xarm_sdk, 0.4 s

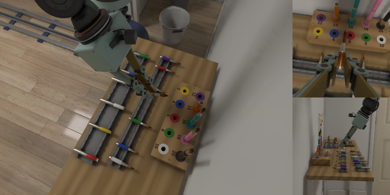R 658 507 926, 3 53 -85, 100 -4 1, 12. Camera 882 595 1427, -36 -15 -92, -37 93 -1
arm.set_servo_cartesian([658.3, 506.9, 925.5, 179.5, -31.9, 88.1])
arm.set_gripper_position(60)

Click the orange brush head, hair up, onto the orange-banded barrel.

arm.set_servo_cartesian([642.5, 546.7, 952.3, 180.2, -50.3, 88.2])
arm.set_gripper_position(0)
